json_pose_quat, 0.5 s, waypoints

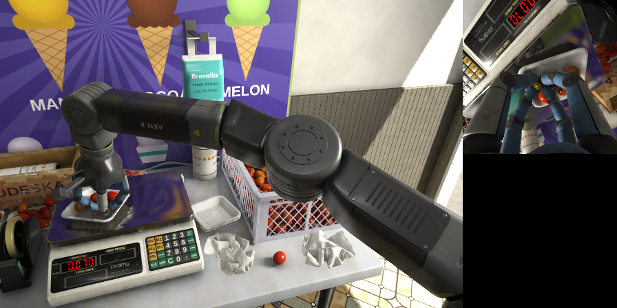R 553 488 152, 20 11 -97, 97 10 21, 16, tips 0 -16 146, 15 0 145, 0 15 146, -17 0 146. Camera -52 366 581, 85 -24 -47, -27 -96 1
{"arm": {"position": [0.553, 0.488, 0.152], "rotation": [0.036, 0.661, 0.742, 0.108], "gripper": 0.016, "thumb": [0.000, -0.016, 0.146], "index": [0.015, 0.000, 0.145], "middle": [0.000, 0.015, 0.146], "ring": [-0.017, 0.000, 0.146]}}

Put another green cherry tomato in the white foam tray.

{"arm": {"position": [0.553, 0.488, 0.153], "gripper": 0.022, "thumb": [0.000, -0.019, 0.146], "index": [0.018, 0.000, 0.145], "middle": [0.000, 0.019, 0.146], "ring": [-0.020, 0.001, 0.146]}}
